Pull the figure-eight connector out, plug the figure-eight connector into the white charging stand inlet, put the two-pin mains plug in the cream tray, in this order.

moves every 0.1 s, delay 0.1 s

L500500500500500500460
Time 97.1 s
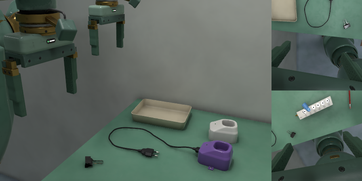C522 R461552364501600500447500415110e418505307 L479548450500600500447500415110e430480502

L502502499500500500460e505504503
L507506497499500499460e514511507
R499499500 L515512493499500498460e523515507
L524519489498499497470
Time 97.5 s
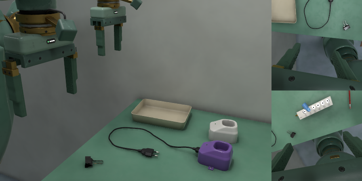C522 R461552365501600500447500415110e418505307 L483550449501600499447500415042e436484503

L532526486498499496500
L536529484497499495500
L538531483497499494500
L539531482497499494500
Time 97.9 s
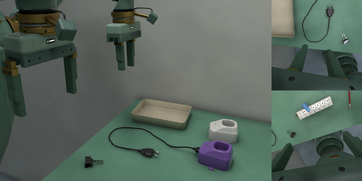C522 R461551364501600500447500415110e418505307 L497562442507600496448500414040e452490501

L539531482496499494500
L539531482496500493500
L539531482496500493500
L539531482497499494500
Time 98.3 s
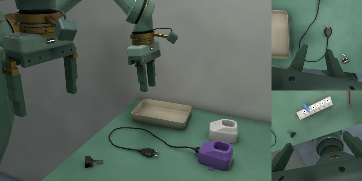C522 R461551364501600500447500415110e418505307 L513575435514599491449500414040e466497495

L539531483497499494500
L538532482496499493500
L536534483496499493500
L535536484496499493500
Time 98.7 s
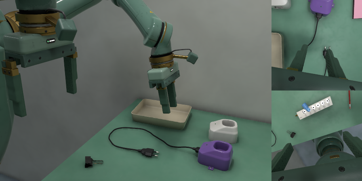C522 R461551364501600500447500415110e418505307 L529589428521597488451500413040e478502485

L531536486496500494500
L526535487497500494500
L519528490497500495500
L512519494498500496500
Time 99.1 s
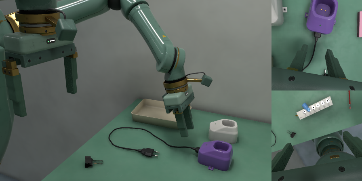C522 R461552364500600500447500415110e418505307 L540604422528595485452500412040e486510475

L506510497
hold
hold
L500499500
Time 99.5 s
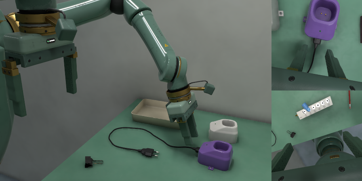C522 R461552364500600500447500415110e418505307 L542607422530594484452500412040e487511474

hold
L501502499
L503507499
L505513498
L507518497
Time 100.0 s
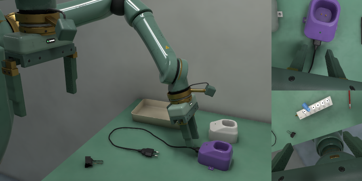C522 R461552364500600500447500415110e418505307 L543610421530594484452500412040e489513472

L506517497
L504514498
L501508499
hold
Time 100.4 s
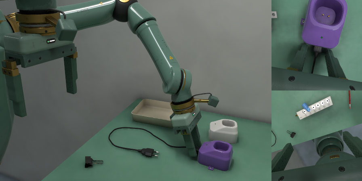C522 R461552364500600500447500415110e418505307 L545616420530594484452500412040e491517468

hold
L500499500500500500460
hold
hold
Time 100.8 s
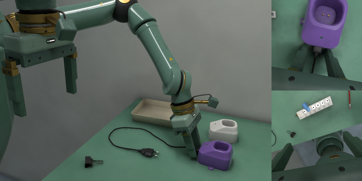C522 R461552364500600500447500415110e418505307 L545616420530594484452500412019e491517468

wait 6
L499498500
hold
hold
hold
L497499500
L496499501
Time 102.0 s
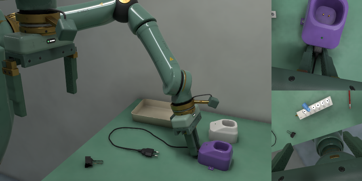C522 R461552364500600500447500415110e418505307 L545616420530594484452500412019e491517468

L495500502
L493500503
L492500504
L491500505
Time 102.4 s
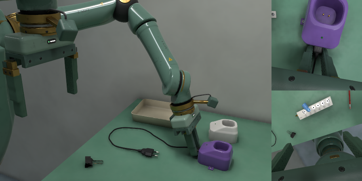C522 R461552364500600500447500415110e418505307 L545616420531594483452500412019e491516469

L490500505
R498499501 L489500506e497500508
L486499507
L485498507
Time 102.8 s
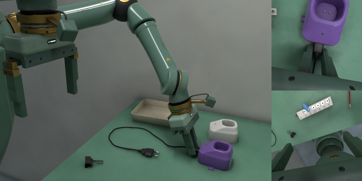C522 R461552364500600500447500415110e418505307 L543616421531594483452500412019e490516470

L488498506
L492500504
R500500500 L495501503
L498499501
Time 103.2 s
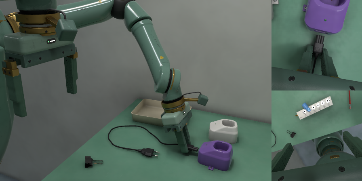C522 R461552364500600500447500415110e418505307 L539616424530594484452500412019e489515473

hold
R499499500
L500499501
L503499506500498500500
L507498512500496500500
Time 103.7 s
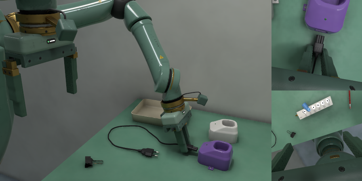C522 R461552364500600500447500415110e418505307 L539616424530594484452500412019e489515474

L514497523500492499500
L519496532500489499500
L521497538500489500500
L520499539500490500500
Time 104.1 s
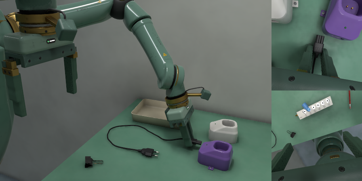C522 R461552365500600500447500415110e418505307 L545615434532594487463500407019e487516479

L517501536500492499500
L513502532501495499500
L509502524
L506501517500499500500
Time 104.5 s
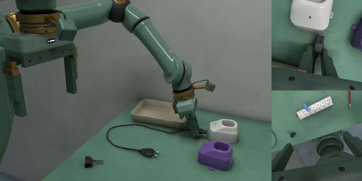C522 R461552365500600500447500415110e418505307 L552616449533594491472500404019e485520484

L503500509500499500500
hold
hold
hold
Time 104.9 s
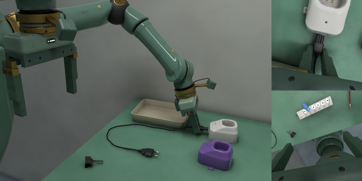C522 R461552365500600500447500415110e418505307 L553616452533594491473500404019e484521485

L501500498
L503501497
L504501497
L505499498
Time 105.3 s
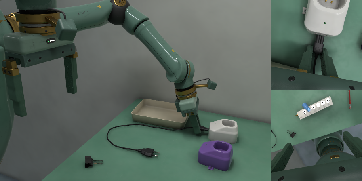C522 R461552365500600500447500415110e418505307 L554617451533594491473501404019e485521483

hold
hold
hold
L500499500
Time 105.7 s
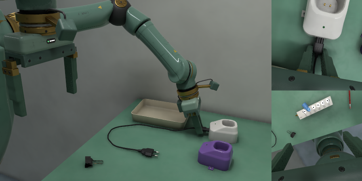C522 R461552365500600500447500415110e418505307 L555616451533594491473501404019e486521483

L501499500
L502500500
L503500499
L504499499
L505499498
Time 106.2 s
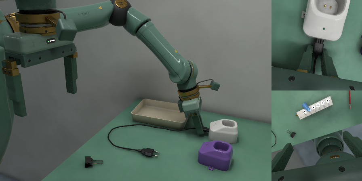C522 R461552365500600500447500415110e418505307 L556616451533594491473500404019e486522482

L506499498
L508499497
L509498496
L509498496
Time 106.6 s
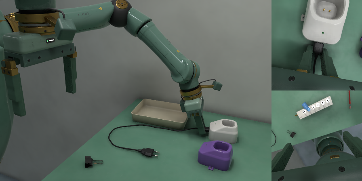C522 R460551365501600500447500415110e418505307 L558616451532594492473501404019e487523480

L511497495
L512497495
hold
hold
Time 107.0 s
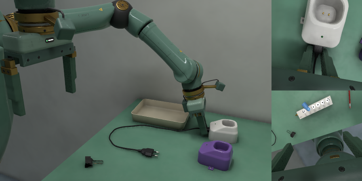C522 R460551365501600500447500415110e418505307 L559616450531595492473501404019e488524479

L504498498
L502499499
L501499498
hold
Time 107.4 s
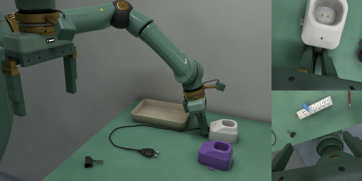C522 R460551364501600500447500415110e418505307 L560616450532594492473501404019e488523479

R500500500
hold
hold
L500499499
L498500500
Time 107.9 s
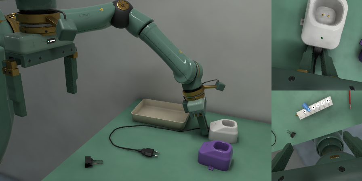C522 R461552365500600500447500415110e418505307 L560616450533594492473501404019e488523479

hold
hold
L497500500500500500517
hold
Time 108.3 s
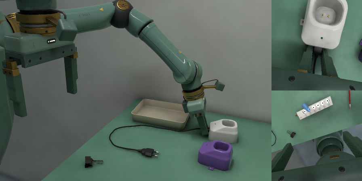C522 R461552364500600500447500415110e418505307 L559616450533594491473501404026e488523480

hold
hold
L500498500
L499492500
L496484500
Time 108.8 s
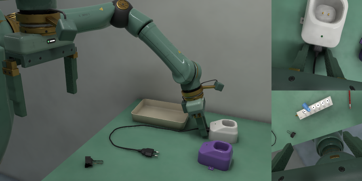C522 R461552364500600500447500415110e418505307 L559616450533594491473501404036e487522481

L489473498500500501500
L481467493501501503526
L467477483502501506500
L456493474503501509500
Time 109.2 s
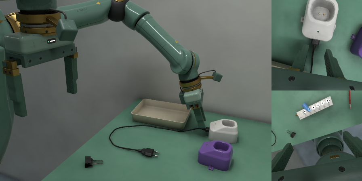C522 R461552365500600500447500415110e418505307 L553605448531595492472501404053e483515485

L451502469503502511500
L450503468503502512500e503487487
L449503468503502512500e504487484
L449503468503502511500e506488479
